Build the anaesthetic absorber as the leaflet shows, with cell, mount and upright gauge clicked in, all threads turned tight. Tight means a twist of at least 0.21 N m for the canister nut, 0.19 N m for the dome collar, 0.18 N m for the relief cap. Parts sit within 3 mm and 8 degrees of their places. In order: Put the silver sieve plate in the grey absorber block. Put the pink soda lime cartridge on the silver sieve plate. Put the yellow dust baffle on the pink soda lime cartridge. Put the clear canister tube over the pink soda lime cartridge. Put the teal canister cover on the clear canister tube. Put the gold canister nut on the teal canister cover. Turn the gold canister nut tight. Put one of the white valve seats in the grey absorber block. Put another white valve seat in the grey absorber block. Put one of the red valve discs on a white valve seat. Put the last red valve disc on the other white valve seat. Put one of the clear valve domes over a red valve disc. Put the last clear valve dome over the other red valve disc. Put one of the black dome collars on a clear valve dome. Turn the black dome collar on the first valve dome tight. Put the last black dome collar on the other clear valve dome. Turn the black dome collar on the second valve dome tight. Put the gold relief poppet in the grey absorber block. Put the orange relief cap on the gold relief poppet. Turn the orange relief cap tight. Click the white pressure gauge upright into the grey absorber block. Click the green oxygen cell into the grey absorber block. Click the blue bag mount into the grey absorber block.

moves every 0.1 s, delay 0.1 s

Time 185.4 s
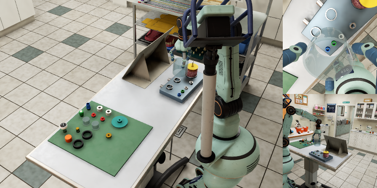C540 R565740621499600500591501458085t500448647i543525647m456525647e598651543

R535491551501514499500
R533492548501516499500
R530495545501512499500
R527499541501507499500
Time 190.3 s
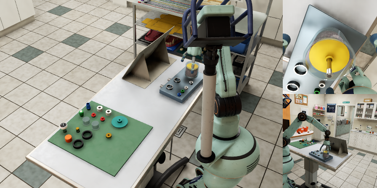C540 R588770654500600500578500437142t500419647i571541647m429541647e597666577

R500490500t500512500i489494500m511494500
R500478500i490494500m510494500
R499469499t500510499i491495499m509495499
R499465499t500506499i491495499m509495499
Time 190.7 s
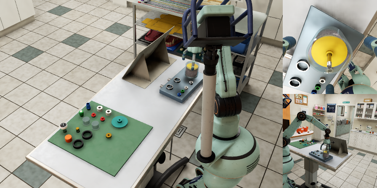C540 R588764653500600500578500437124t500430647i560535647m439535647e597664576

R493471493t500505500i490494500m510494500
R484480485t500505500i489494500m510494500
R471491474499496500500t500506500i489494500m511494500
R462500465499491500500t500508500i489494500m510494500
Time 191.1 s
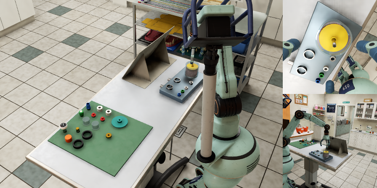C540 R583753649500600500578500438101t500437647i549528646m451529647e597661569

R457507460500488500500t500508500i489494500m510494500
R455511458500488500500t500509500i490494500m510494500
R455513458499489501500t500509500i490494500m510494500
R455513458499490501500t500509500i490494500m510494500
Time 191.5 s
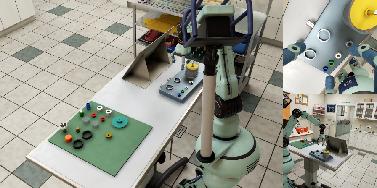C540 R564756631501600501588499452075t500448647i536521646m463521647e593656559

R456513459500490501500t500511500i490494500m510494500
R456513458500490501500t500512500i496497500m506497500
R455513458499490501500t500512500i496497500m504498500
R455513459499490501500t500512500m503498500
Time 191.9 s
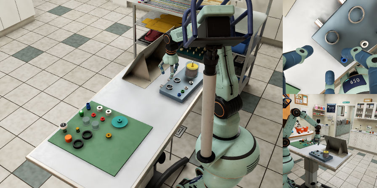C540 R545762613501600501594500466051t500461647i527515646m473516647e590655553

R455513459499490501500t500502499i495498499m505497499
R455513459499491500500t500502500i499500500m502499500
R455513459499491500500t500503499i497499499m503499499
R454513459499490501500t500508498i493496497m507496497
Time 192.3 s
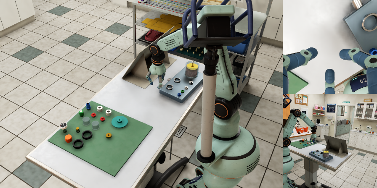C540 R525767595501600500598499479042t500468646i524514646m476514646e583656550

R455513459500490501500t500501500i500499500m500499500
R455513459500490501500t500502499i496498499m504497499
R454514458499490501500t500499501i504502502m496502502
R454514458499490501500t500500501
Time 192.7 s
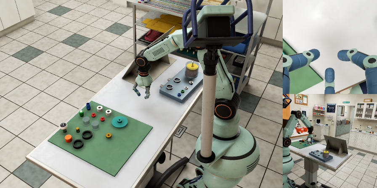C540 R505773577501600501600499495034t500472645i520512645m480511645e572660548

R454513459499491501500
R454513459499491501500
R456513461499491501500m499501500
R459512463500491501500
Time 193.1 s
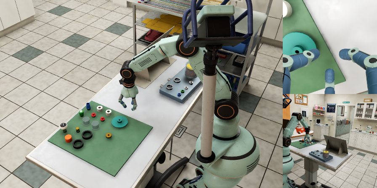C540 R486778559501600500600499509039t500472646i523513646m476513647e559667545

R467510471500493501500
R477507479499495501500
R487504489
hold
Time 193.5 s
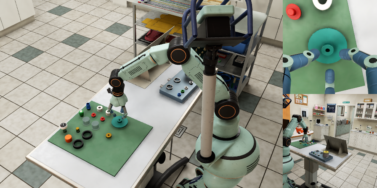C540 R473782547501600500598499518040t500472647i524513646m476514646e548674540

hold
hold
hold
hold
R500512501
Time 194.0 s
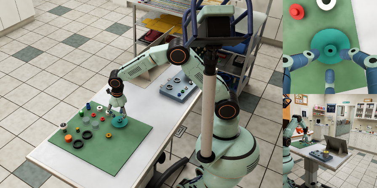C540 R473782547500600500598500518040t500472647i524513646m476514646e547674540

R500523501
R500525501
R500519500
R501510500
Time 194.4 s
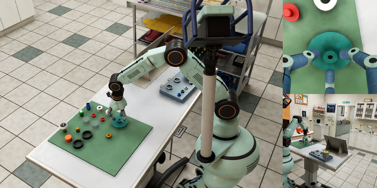C540 R473790547500600500598500518040t500472647i524513646m476514646e544677541

hold
R500500500
hold
Rt500505500i496498500m504498500
hold
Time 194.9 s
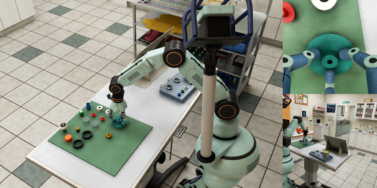C540 R473792547500600500598500518040t500472647i524513646m476514646e543678541

Rt500505500i496498500m504498500
Rt500505500i496498500m504498500
Rt500505500i496498500m504498500
Rt500505500i496498500m504497500
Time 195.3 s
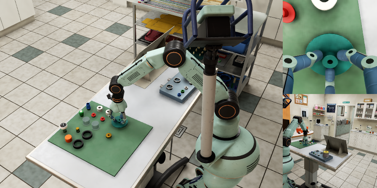C540 R473792547500600500598500518029t500478647i519511647m480512647e543678541

Rt500503500i496497500m504497500
Rt500503498i496497498m504498498
Rt500508496i490494495m510494495
Rt500513494i484491491m515491491
R500498500t500513494i484491491m516491491
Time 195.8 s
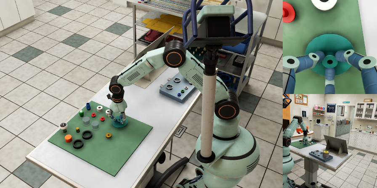C540 R473792547500600500598500518023t500481646i517510647m483510646e543678541

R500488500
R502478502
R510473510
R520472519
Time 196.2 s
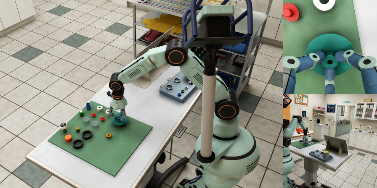C540 R474786548500600500598500518022t500482646i516510646m483510646e546676540

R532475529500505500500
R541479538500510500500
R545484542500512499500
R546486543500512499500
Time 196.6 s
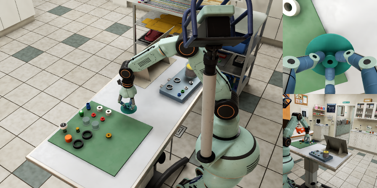C540 R488776562499600500600501509022t500482646i516509646m483510646e558667544

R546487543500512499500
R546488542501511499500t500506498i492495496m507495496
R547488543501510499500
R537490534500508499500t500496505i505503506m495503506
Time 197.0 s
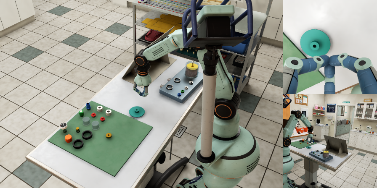C540 R509770580499600500600501492000t500491642i506503641m494503641e572660548

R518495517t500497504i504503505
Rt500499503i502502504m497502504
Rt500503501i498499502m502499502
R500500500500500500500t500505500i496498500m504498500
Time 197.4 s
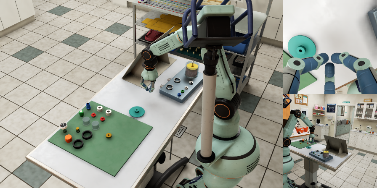C540 R516768587500600500599500486007t500489647i510505646m489506646e578658549

Rt500505500i495497500m505498500
R500500500t500497500i504502500m497502500
R494504495500499500500t500483500i515509500m486508500
R487510489500498500500i517510499m484509499
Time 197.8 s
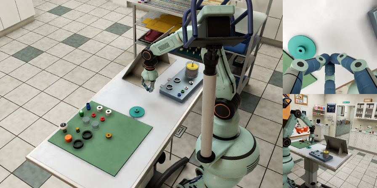C540 R516769587499600499599500486004t500490647i509505647m491505647e578658549

R479517482500497500500t500485500m487507500
R473523476501496500500
R471525474501496500500
R471524474500496500500i501500500m499501500
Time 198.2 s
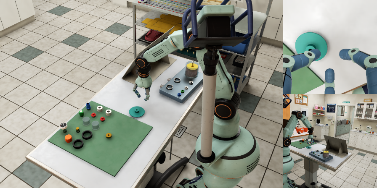C540 R506777578500600500600500492039t500473647i524514646m476513647e571661550

R477519480499496500500
R484513486500497501500
R492507492
hold
